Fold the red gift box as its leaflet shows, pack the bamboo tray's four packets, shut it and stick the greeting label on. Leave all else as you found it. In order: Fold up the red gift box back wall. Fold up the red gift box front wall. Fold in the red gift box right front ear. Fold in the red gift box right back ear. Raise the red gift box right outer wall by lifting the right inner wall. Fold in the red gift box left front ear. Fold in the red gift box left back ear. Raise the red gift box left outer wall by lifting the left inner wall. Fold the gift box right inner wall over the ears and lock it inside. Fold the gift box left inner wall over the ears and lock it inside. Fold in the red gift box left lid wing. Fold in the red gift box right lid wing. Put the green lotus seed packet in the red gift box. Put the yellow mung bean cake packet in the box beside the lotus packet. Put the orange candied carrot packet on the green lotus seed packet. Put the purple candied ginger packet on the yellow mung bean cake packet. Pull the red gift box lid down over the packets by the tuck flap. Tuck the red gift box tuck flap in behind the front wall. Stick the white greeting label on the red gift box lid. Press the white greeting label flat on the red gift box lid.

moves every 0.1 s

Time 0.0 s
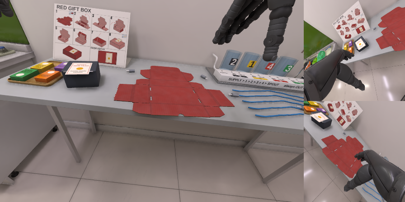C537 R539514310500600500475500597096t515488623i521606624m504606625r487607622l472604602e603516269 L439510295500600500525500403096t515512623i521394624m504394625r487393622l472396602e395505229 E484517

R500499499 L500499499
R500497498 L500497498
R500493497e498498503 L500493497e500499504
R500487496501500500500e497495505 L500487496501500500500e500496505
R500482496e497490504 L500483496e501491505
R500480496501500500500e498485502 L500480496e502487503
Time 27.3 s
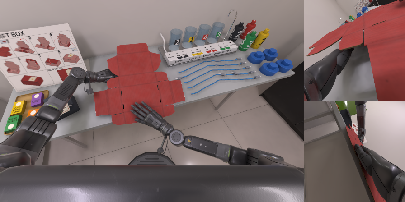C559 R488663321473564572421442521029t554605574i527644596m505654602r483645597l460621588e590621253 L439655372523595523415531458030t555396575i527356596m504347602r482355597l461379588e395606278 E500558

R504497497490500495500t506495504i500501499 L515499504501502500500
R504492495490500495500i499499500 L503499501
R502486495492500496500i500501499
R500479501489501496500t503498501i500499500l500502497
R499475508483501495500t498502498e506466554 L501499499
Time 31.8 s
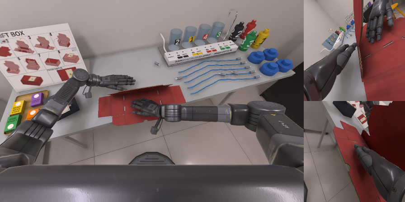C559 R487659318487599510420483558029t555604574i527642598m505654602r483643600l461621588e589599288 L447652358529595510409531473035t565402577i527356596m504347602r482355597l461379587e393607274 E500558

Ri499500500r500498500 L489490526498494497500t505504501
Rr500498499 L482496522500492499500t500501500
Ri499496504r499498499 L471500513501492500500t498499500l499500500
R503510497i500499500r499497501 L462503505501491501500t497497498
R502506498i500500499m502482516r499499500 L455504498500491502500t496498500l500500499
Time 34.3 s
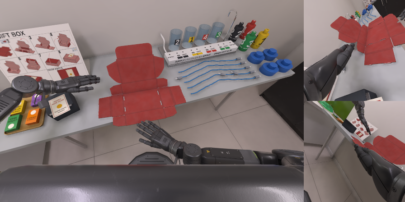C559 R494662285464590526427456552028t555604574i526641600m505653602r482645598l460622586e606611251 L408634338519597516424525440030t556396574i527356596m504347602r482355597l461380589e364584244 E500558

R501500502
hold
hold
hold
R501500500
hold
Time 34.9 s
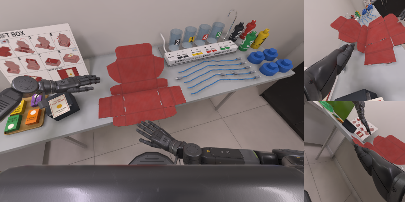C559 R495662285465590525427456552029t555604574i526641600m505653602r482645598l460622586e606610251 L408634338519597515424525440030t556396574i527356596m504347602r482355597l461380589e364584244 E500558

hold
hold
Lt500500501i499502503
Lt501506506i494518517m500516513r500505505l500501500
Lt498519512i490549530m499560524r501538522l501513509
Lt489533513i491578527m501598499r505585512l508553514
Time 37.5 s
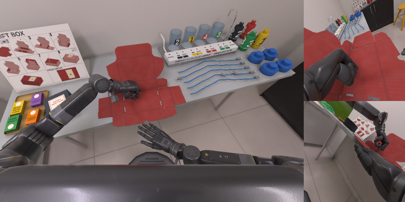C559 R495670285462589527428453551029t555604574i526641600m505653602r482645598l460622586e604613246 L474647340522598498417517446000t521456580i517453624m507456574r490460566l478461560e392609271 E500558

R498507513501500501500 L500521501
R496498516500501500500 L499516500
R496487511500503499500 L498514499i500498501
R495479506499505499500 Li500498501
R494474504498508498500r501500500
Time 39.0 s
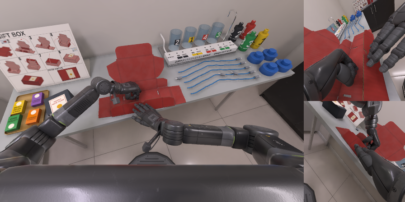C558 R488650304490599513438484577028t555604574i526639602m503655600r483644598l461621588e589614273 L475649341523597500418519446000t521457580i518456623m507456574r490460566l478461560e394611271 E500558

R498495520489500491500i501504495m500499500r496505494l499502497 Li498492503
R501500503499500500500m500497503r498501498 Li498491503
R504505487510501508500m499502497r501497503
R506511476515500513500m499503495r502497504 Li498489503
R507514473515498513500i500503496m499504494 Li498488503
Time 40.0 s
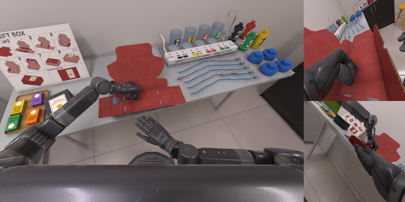C558 R493656287470590530434457562026t555604574i526640601m505649608r483644598l461621588e601614254 L475649341523597500418519446000t521456580i518455624m507456574r490460566l478461560e394611271 E500558

Rm500500499r500500501
R500500501499499500500m500505494r499501499
hold
R500500502r500501498 Li497486504
Rm500504496r500501498
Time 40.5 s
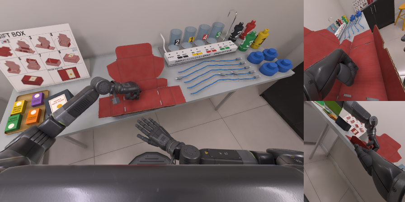C558 R493656287469591529434458562027t555604574i526640601m505650606r483643600l460621588e603613253 L475649341523597500418519446000t521456580i518454624m507456574r490460566l478461560e394611271 E500558

Rt501498502i498497503m499499501r500501499
Rt501488509i492471521m499468518r500483512l500498502 Li497485504
Rt495474513i491437528m499417514r503436518l504468517 Li497484504
Rt483461511i493419518m502399476r506404489l512431506
Rt470454500i498436504m503427454r507418455l516423474 Li497485503
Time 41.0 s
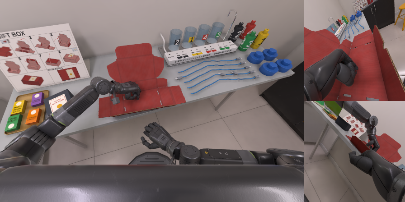C558 R493656287469591529434458562000t545574588i516570629m504556607r488561610l470570604e603613253 L475649341523597500418519446000t521456580i517454624m507456574r490460566l478461560e394611271 E500558

Rt473464494l511450458
Rt483479494l507484464
Rt492492498i500499500m500498493r501499493l503499488 Li497484504
R501499502t496498498m500500495r500500495l501500495 Li497486505
R513492512499505499500t498499499i500499500
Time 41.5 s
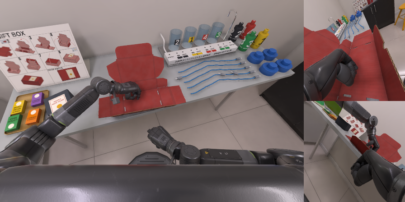C558 R493656287469591529434458562000t523545582i517549625m506543575r490540568l477538561e603612253 L475649341523597500418519446000t521456580i517453623m507456574r490460566l478461560e394611271 E500558

R530483524497510498500l500501498 L499512499
R542478533496514497500t498499499 L499513499i497486504
R545476536496515497500e524471507 Li497487503
R545481537496513497500
R544486538497510497500
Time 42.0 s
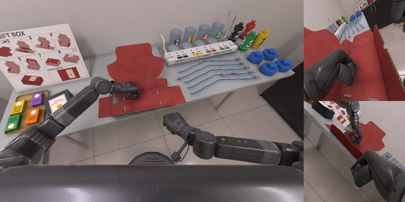C559 R514646302480593529447465577000t521544580i517547624m506544574r490540566l477539560e613601255 L474649341523597500418519446000t521456580i517453623m507456574r490460566l478461560e394610271 E500558

R540494539498506498500 Li497485504
R533499539500504499500 Li497484505
R521501537 Li497485504
R508500534500501500500
R502496532500499500500 Li497486503
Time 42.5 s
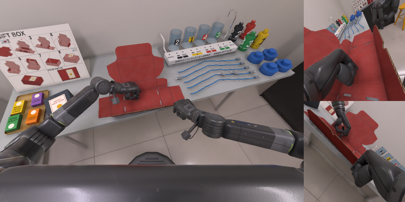C558 R525645319482594529451466580000t521544580i517547624m506544574r490540566l477539560e618591257 L474649341523597500418519446000t521456580i517454624m507456574r490460566l478461560e393610271 E500558

R501492530500497500500e499489518 Li497484503
R500490530500495500500 Li497483503
R496490531500494500500
R489493530500494500500
R485494528500494500500 Li497482504
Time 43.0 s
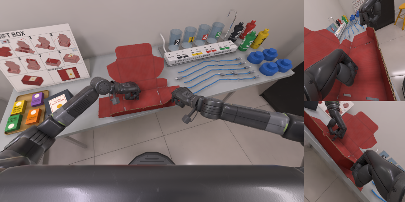C558 R523641333480594528444465575000t521544580i518546624m506544574r490540566l477539560e617587267 L474649341523597500418519446000t521456580i517454624m507456574r490460566l478461560e393610271 E500558

R479495522500494500500i499503501
R475494516500495500500
R473494508499495500500i499503501 Li497481504
R473493500499495500500
R475494493500494500500
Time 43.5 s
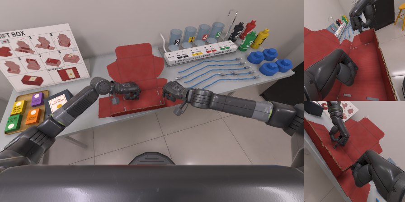C559 R511638337477594526437466570000t521544580i517548625m506544574r490540566l477539560e610587278 L474649341523597499418519446000t521456580i517453624m507456574r490460566l478461560e394610271 E500558

R477496488500494500500
R482499486500495500500 Li497480504
R484502485500496500500
R487504485500496501500e496504502
R490505487499496501500e497503501 Li496480504
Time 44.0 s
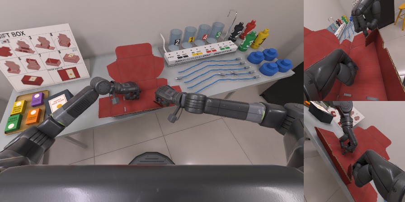C559 R503638329475594524432465564000t521544580i517549625m506544574r490540566l477539560e607590280 L474649341523597500418519446000t521456580i517453624m507456574r490460566l478461560e394610271 E500558

R500502500499499500500e501499500
R511498515500503500500e504495499
R523497524500507500500
R530498522500508500500i500499500
R535502512499508500500
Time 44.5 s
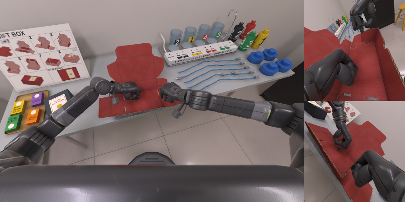C559 R511637335477594526437465569000t521544580i517549625m506544574r490540566l477539560e609587279 L474649341523597499418519446000t521456580i517453624m507456574r490460566l478461560e394610271 E500558

R538505503499508500500 Li496480504
R536505513495509501500
R530504532490510503500
R523503549487510505500 Li497482504
R516505553487509506500e489480528 Li497482504
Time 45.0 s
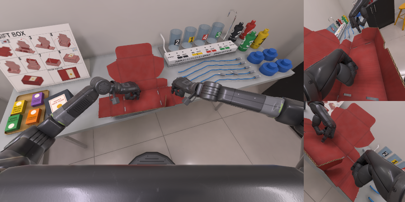C558 R526640347476596517450473582000t521544580i517548625m506544574r490540566l477539560e614582276 L474649341523597500418519446000t521456580i517452624m507456574r490460566l478461560e393610271 E500558

R509506554488508506500e483482532
R503507554489507506500
R496508551490506507500
R489509547493504509500
R479510532496502507500 Li497482504
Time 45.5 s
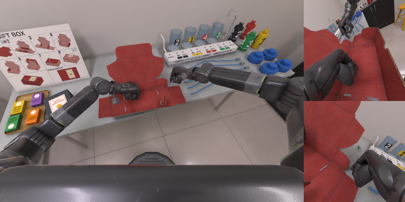C559 R524643370465594505461481590000t521544580i517548625m506544574r490540566l477539560e603575292 L474649341523597500418519446000t521456580i517453624m507456574r490460566l478461560e393610271 E500558

R469510515498501505500
R476505494500501501500 Li497483504
R494496483501502498500 Li497483504
R506489476502502496500 Li497484504
R505488473502502495500i500499500 Li497485504
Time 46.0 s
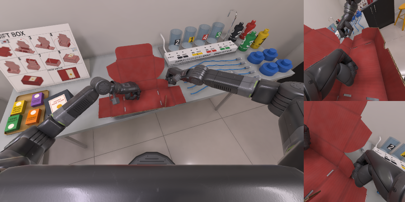C559 R518643365466594506462481591000t521544580i517549625m506544574r490540566l477539560e600580292 L474649341523597500418519446000t521456580i517453624m507456574r490460566l478461560e393610271 E500558

R499490471502502495500e514506485
R494492472502502495500e509506489 Li497486503
R488493476502502496500i500498499 Li498487503
R483493481501502496500
R477493487501502495500
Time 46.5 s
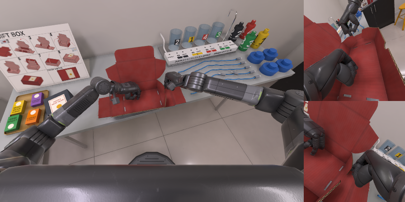C559 R514638353474596510464481591000t521543580i518545624m506544574r490540566l477539560e603583287 L474649341523597500418519446000t521456580i517453623m507456574r490460566l478461560e393610271 E500558

R473493493502502495500 Li498491504
R472495500502502495500t500501500 Li497486504
R473496504501502496500 Li497487504
R475499508501502496500 Li498490503
R477502510501502496500i499505502 Li499494502
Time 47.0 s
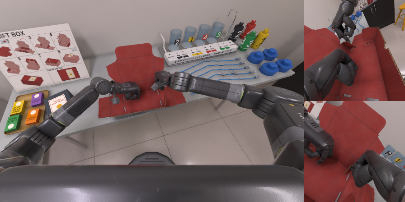C559 R501637353482597514466481592000t521544580i518545623m506544574r490540566l477539560e593587294 L475649341523597500418519446000t521456580i517453623m507456574r490460566l478461560e394610271 E500558

R481505511501501496500e476503513 Li498491503
R484506511501501497500i499503501e480501511 Li499497502
R499502503501500500500i500503501e498498502 Li499497502
R517497493499499503500 Li499498501
R531495490498498505500 Li500498500
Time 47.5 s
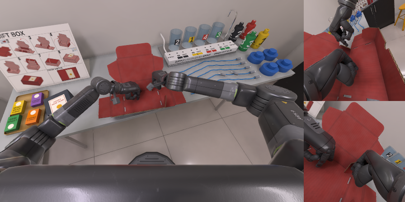C559 R501637354483597514466481592000t521544580i517548625m506544574r490540566l477539560e589587296 L475649341524597500418520446000t521456580i518455623m507456574r490460566l478461560e394611271 E500558

R536497495497497507500
R536501505497497507500i499500500 Li499497501
R536504513497496506500i500499500 Li499495502
R537497510500490501500 Li500500501
R541486501503482495500e529458491 Li499497501
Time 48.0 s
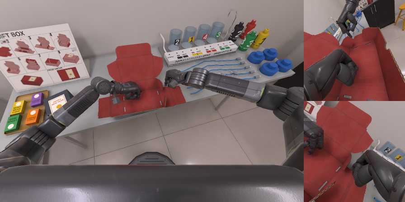C559 R518637356475596509458480588000t521544580i517548625m506544574r490540566l477539560e604581288 L475649341523597500418520446000t521456580i518456623m507456574r490460566l478461560e394611271 E500558

R540484495505477492500 Li500499500
R537490494505475492500 Li500501499
R531499495504476493500e511460498 Li500499500
R527501498504478493500e507473498 Li500503499
R523503499505480494500e506495494 Li500500501
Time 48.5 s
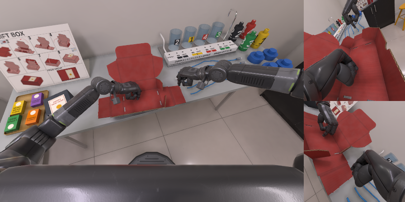C559 R535634353484598509426482564000t521544580i517548625m506544574r490540566l477539560e612561285 L475649341523597500418520446000t521456580i518457622m507456574r490460566l478461560e393610271 E500558

R516503498504484496500e506509491 Li501504499
Re504509493
R500500499500497499500 Li501505498
hold
hold
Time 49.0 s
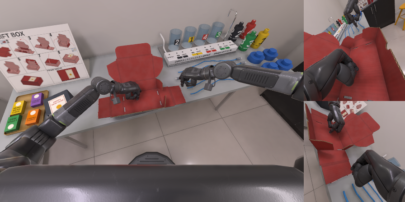C559 R538635353485598510419482555000t521544580i517548625m506544574r490540566l477539560e614564282 L475649341523597500418520446000t521456580i519459622m507456574r490460566l478461560e393611270 E500558

hold
hold
R498499500 Li500503498
R497499500
Li500501499
Li500501499
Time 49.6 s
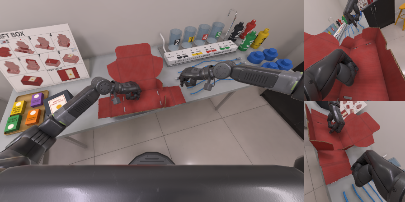C559 R538635353485598510419482555000t521544580i517548625m506544574r490540566l477539560e614563283 L475649341523597500418519446000t521456580i518458622m507456574r490460566l478461560e393611271 E500558

Li500502499
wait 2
Rt500500508i499509503 Li500504498
Rt498491529i497528504
Rt495467543i497546502l501500500 Li501505498
Rt495449535i499548497
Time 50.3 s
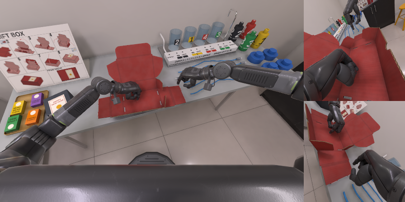C559 R538635353485598510419482555020t518528617i515582629m506544574r490540566l478539560e614563283 L475649341523597500418519446000t521456580i518458622m507456574r490460566l478461560e393611271 E500558

Rt496454516i500533495
Rt499471500
Rt499488497
hold
hold
Rt500499500
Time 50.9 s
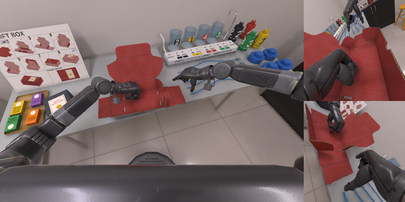C559 R538635353485598510419482555072t515488623i515606624m506544574r490540566l478539560e614563283 L475649341523597500418519446000t521456580i519459622m507456574r490460566l478461560e393611271 E500558

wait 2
R500502497501500501500t500508502i500498501
R501505495t500513502i500493502 Li500503498
R502507493501499502500t500515500i500489501
R502507494501499502500t500512496i500488501 L495511495
R501507493501499502500t500509491i500488495 L495506496
